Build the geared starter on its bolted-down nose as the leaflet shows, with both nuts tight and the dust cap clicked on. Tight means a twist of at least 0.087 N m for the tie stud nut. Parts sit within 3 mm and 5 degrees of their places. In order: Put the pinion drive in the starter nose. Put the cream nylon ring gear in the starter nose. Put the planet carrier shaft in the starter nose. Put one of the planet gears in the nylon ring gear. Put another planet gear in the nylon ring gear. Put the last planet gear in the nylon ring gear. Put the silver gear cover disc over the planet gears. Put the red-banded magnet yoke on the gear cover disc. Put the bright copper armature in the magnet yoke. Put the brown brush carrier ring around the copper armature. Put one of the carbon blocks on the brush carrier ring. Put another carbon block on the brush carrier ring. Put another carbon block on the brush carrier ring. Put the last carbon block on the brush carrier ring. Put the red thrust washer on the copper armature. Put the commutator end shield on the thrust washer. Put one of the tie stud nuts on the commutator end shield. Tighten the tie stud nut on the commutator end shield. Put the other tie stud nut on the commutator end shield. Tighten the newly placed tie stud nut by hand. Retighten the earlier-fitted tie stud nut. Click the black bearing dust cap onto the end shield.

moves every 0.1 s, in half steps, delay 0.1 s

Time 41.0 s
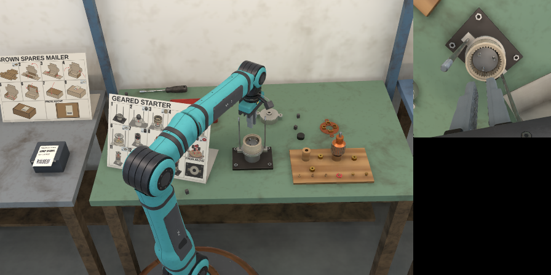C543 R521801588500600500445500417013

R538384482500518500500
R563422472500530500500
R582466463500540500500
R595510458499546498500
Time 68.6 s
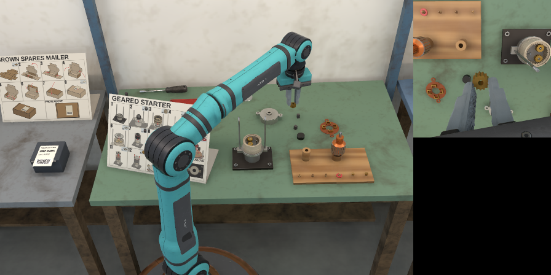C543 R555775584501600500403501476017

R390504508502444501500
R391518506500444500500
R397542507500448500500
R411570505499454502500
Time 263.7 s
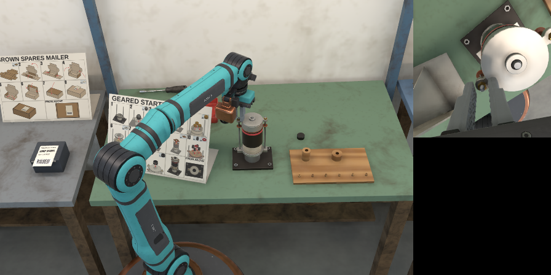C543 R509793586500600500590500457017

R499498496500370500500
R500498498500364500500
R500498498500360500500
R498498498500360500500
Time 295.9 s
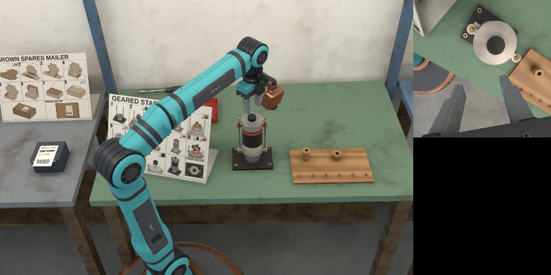C543 R521772574500600500573500569044

hold
hold
hold
hold
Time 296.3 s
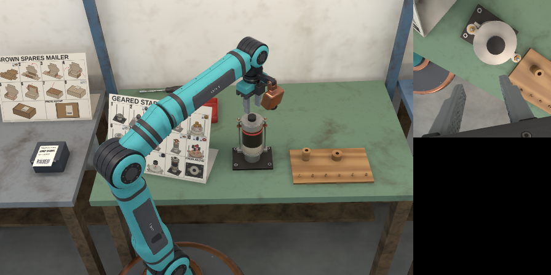C543 R521772574500600500573500569044

done
